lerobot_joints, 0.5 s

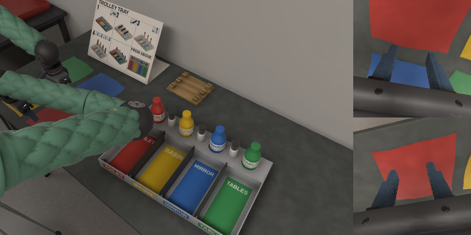R joints 63 6 -98 118 52 -97 110, 435 210 99, 18 0 -98, -3 100 0, 45. L joints 94 49 -124 123 74 -63 79, 594 214 99, 0 0 -100, -3 100 0, 45. Torso joints 795. Base. Camera 207 -701 922, 52 41 -75, 62 -79 0
{"right_j1.pos": 63.1, "right_j2.pos": 6.5, "right_j3.pos": -97.7, "right_j4.pos": 118.2, "right_j5.pos": 51.6, "right_j6.pos": -97.4, "right_j7.pos": 110.1, "right_grip.pos": 41, "left_j1.pos": 94.3, "left_j2.pos": 48.8, "left_j3.pos": -124.3, "left_j4.pos": 122.6, "left_j5.pos": 74.2, "left_j6.pos": -62.6, "left_j7.pos": 78.6, "left_grip.pos": 41, "t1.pos": 794.8, "forward.pos": 0.0, "left.pos": 0.0, "turn_left.pos": 0.0}

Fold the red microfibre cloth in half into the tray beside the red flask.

{"right_j1.pos": 60.8, "right_j2.pos": 7.1, "right_j3.pos": -100.9, "right_j4.pos": 113.4, "right_j5.pos": 47.5, "right_j6.pos": -92.5, "right_j7.pos": 108.2, "right_grip.pos": 41, "left_j1.pos": 89.8, "left_j2.pos": 46.6, "left_j3.pos": -126.1, "left_j4.pos": 118.8, "left_j5.pos": 70.2, "left_j6.pos": -59.0, "left_j7.pos": 79.1, "left_grip.pos": 41, "t1.pos": 795.4, "forward.pos": 0.0, "left.pos": 0.0, "turn_left.pos": 0.0}
